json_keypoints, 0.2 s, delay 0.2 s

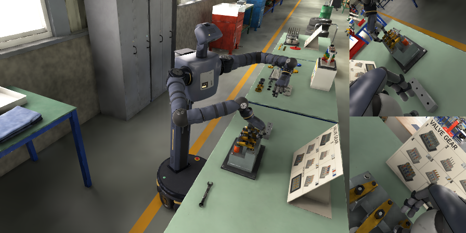R 573 -71 1028, 0 0 -100, 76 65 0, 24, tips 21 28 125, 24 67 125, 6 66 125, -10 40 66, -22 39 59. L 419 371 1088, 0 0 -100, -21 98 0, 23, tips 15 -27 124, 24 -66 125, 6 -66 125, -9 -40 66, -21 -39 59. Base. Camera 1140 -1125 1823, -65 55 -53, 63 77 3
{"right": {"points": [572.9, -71.1, 1148.4, 556.1, -85.2, 1028.4, 589.3, -56.7, 1028.4], "thumb": [20.9, 27.6, 124.5], "index": [24.1, 66.6, 125.3], "middle": [6.3, 66.0, 125.3], "ring": [-10.0, 40.1, 65.8], "little": [-21.7, 39.1, 59.3]}, "left": {"points": [419.0, 371.1, 1207.8, 414.6, 392.2, 1087.8, 423.8, 349.8, 1087.8], "thumb": [15.2, -27.3, 124.2], "index": [23.9, -65.8, 125.1], "middle": [6.4, -65.7, 125.3], "ring": [-9.4, -40.3, 66.2], "little": [-20.9, -38.7, 59.4]}, "base": [0.0, 0.0, 0.000]}

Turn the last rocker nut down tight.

{"right": {"points": [577.3, -85.4, 1148.3, 561.9, -98.8, 1028.3, 592.9, -72.2, 1028.3], "thumb": [11.9, 29.5, 123.3], "index": [24.1, 66.7, 125.3], "middle": [6.3, 66.2, 125.4], "ring": [-10.1, 40.4, 65.6], "little": [-21.6, 39.5, 59.0]}, "left": {"points": [419.6, 370.6, 1207.8, 415.2, 391.6, 1087.8, 424.3, 349.3, 1087.8], "thumb": [15.3, -27.5, 124.2], "index": [23.8, -66.4, 125.6], "middle": [6.3, -66.4, 125.2], "ring": [-9.5, -40.4, 66.2], "little": [-20.7, -38.6, 59.4]}, "base": [0.2, 0.0, 0.000]}
